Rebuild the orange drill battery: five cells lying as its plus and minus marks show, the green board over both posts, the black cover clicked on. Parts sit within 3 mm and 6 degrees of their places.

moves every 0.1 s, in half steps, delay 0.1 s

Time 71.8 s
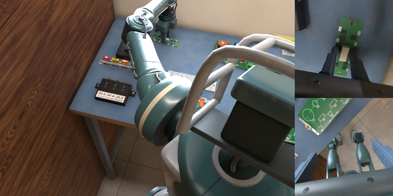C555 R606692354500600501565501424110e652657298 L512746497500600500544500590025e486670430

L500502500500500500482
hold
hold
hold
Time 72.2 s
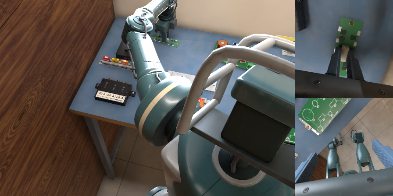C555 R606692354500600501565501424110e652657298 L512746497500600500544500590013e486670430

L500498500
L500486500
L500466500e493480502
L500442500
L500424500
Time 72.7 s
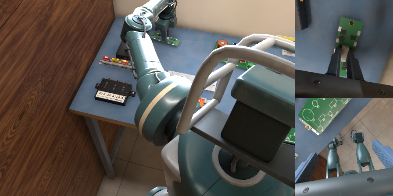C555 R606692354500600501565501424110e652657298 L512742497500600500544500590013e485667430

L500420500
L500432500
L500460500
L500486500
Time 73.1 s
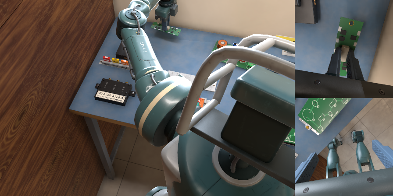C555 R606692354500600501565501424110e652657298 L512726497500600500544500590013e482662429

hold
hold
B499497505
B496491518
